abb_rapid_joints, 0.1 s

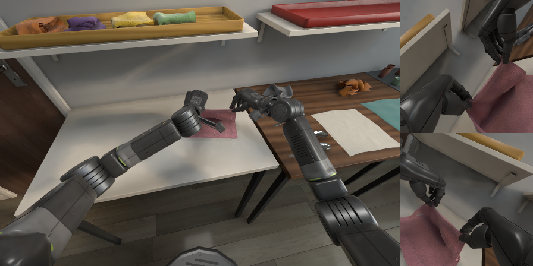R joints 50 16 -28 81 53 -47 -9, 664 -49 118, 34 42 -84, 72 46 52, 0, tips 17 38 126, 23 51 126, 9 51 127, -12 47 122, -28 49 109. L joints 56 24 -56 99 -6 -68 47, 644 92 122, 57 14 -81, -81 19 -55, 0, tips 14 -41 125, 20 -52 126, 5 -50 125, -12 -47 122, -28 -49 110. Torso joints 235. Base. Head 8 42. Camera 123 11 542, 67 10 -74, 14 -99 -1
T_ROB_R: MoveAbsJ [50.0,16.4,-28.3,81.0,53.0,-47.4,-9.3], vmax, fine, tool0;
T_ROB_R: g_MoveTo 0.0;
T_ROB_R: Set_thumb [16.7,38.0,125.8];
T_ROB_R: Set_index [23.1,50.9,125.8];
T_ROB_R: Set_middle [8.7,51.0,127.1];
T_ROB_R: Set_ring [-12.4,46.7,121.7];
T_ROB_R: Set_little [-28.1,49.0,108.7];
T_ROB_L: MoveAbsJ [55.6,23.5,-55.6,99.0,-5.7,-67.8,46.8], vmax, fine, tool0;
T_ROB_L: g_MoveTo 0.0;
T_ROB_L: Set_thumb [14.1,-40.7,125.0];
T_ROB_L: Set_index [20.4,-52.1,126.1];
T_ROB_L: Set_middle [5.1,-50.4,125.5];
T_ROB_L: Set_ring [-12.5,-46.9,121.5];
T_ROB_L: Set_little [-27.5,-49.3,109.6];
Set_torso [235.0];
Set_base [0.0,0.0,0.0];
Set_head [8.0,42.1];

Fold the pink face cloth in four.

T_ROB_R: MoveAbsJ [53.1,15.3,-28.2,76.9,53.4,-48.4,-9.0], vmax, fine, tool0;
T_ROB_R: Set_thumb [18.9,73.1,109.1];
T_ROB_R: Set_index [18.8,32.9,118.2];
T_ROB_R: Set_middle [5.2,38.9,120.2];
T_ROB_R: Set_ring [-12.4,46.6,121.7];
T_ROB_R: Set_little [-27.9,48.9,108.7];
T_ROB_L: MoveAbsJ [57.4,21.7,-55.1,95.7,-4.0,-67.8,45.7], vmax, fine, tool0;
T_ROB_L: Set_thumb [19.0,-73.4,108.9];
T_ROB_L: Set_index [19.4,-32.4,117.0];
T_ROB_L: Set_middle [5.1,-41.8,121.1];
T_ROB_L: Set_ring [-12.5,-46.8,121.5];
Set_head [8.2,42.0];
